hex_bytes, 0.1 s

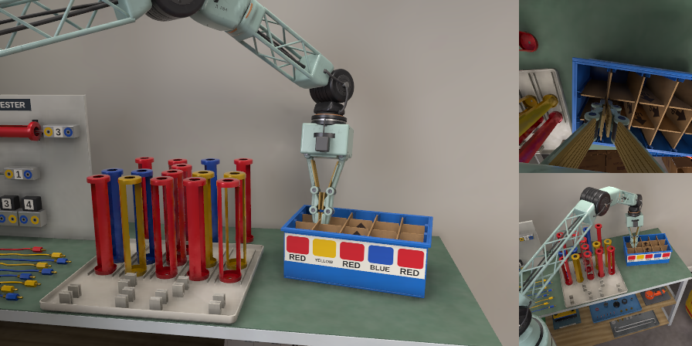R 153 385 1178, -9 96 -25, 94 0 -34, 1. Base. Camera 1311, 0 22 98, 100 1 0

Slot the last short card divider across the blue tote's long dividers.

802801806800800800E32800800800
